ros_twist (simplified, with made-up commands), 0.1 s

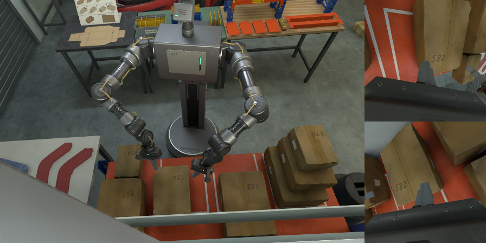R 649 -103 169, 47 28 -84, -1 -95 -32, 0. L 665 116 180, 19 -40 -90, -6 -92 40, 0. Base. Camera 1045 180 1318, -52 -14 -84, -16 98 -6

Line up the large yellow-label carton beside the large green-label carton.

right_twist: {linear: {x: -0.003, y: -0.003, z: -0.001}, angular: {x: 0.00, y: 0.00, z: 0.00}}
right_gripper: {position: 0.000}
left_twist: {linear: {x: -0.003, y: -0.007, z: -0.002}, angular: {x: 0.00, y: 0.00, z: 0.00}}
left_gripper: {position: 0.000}
cmd_vel: {linear: {x: 0.003, y: 0.000}, angular: {z: 0.05}}
